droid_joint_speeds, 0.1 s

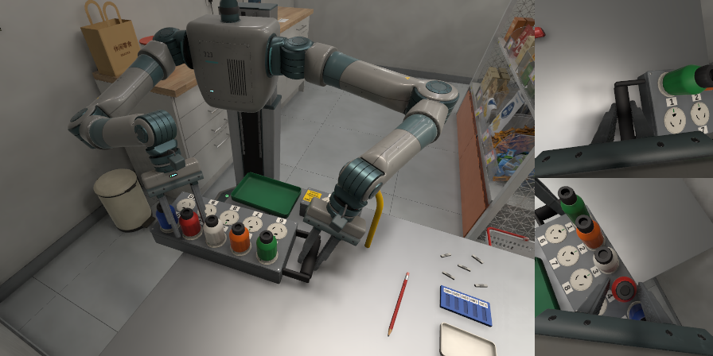R joints 74 8 -69 94 -116 92 30, 637 106 89, 23 25 -94, 74 -67 0, 63. L joints 81 70 -89 102 -87 63 29, 609 413 31, 23 -28 -93, -4 -96 28, 30. Torso joints 676. Camera 1000 440 646, -71 -24 -66, -31 95 -2

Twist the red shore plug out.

[0.00, 0.00, 0.00, 0.00, 0.00, 0.00, 0.00, 0.51, 0.00, 0.00, 0.00, 0.00, 0.00, 0.00, 0.00, 1.00, 0.000]
